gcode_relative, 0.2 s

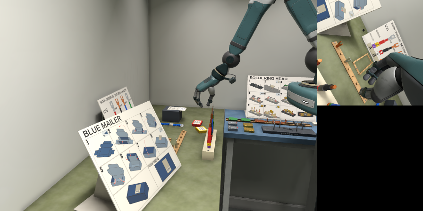R 478 -161 1038, -6 -26 -96, 100 0 -7, 17, tips 15 31 124, 24 62 125, 6 63 125. Base. Camera 657 1064 1339, 3 -97 -25, -100 -3 0

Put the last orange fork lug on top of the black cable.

G91 G1 X29.4 Y23.0 Z-21.2 A2.0 B-0.9 C0.5 S16.9
